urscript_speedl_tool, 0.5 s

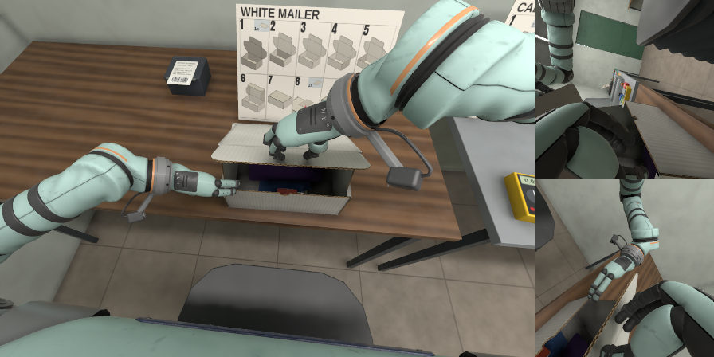R 37 292 201, 2 97 25, -100 0 9, 26, tips 13 19 104, 18 59 105, 3 58 105. L -95 429 213, 38 83 42, -92 29 26, 26, tips 13 -20 104, 18 -58 105, 3 -59 105. Base. Head 6 54. Camera 568, -1 88 47, 100 1 0

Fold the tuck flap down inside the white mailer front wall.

speedl(in_tool([0.000, 0.000, 0.000, 0.00, 0.00, 0.00]), a=5) # right
rq_move(172) # right
set_thumb([0.000, 0.000, 0.000]) # right
set_index([0.000, 0.000, 0.000]) # right
set_middle([0.000, 0.000, 0.000]) # right
speedl(in_tool([0.009, 0.056, -0.035, 0.06, 0.11, -0.03]), a=5) # left
rq_move(171) # left
set_thumb([0.000, 0.000, 0.000]) # left
set_index([0.000, 0.000, 0.000]) # left
set_middle([0.000, 0.000, 0.000]) # left
set_base([0.000, 0.000, 0.000])
set_head([0.00, 0.00])
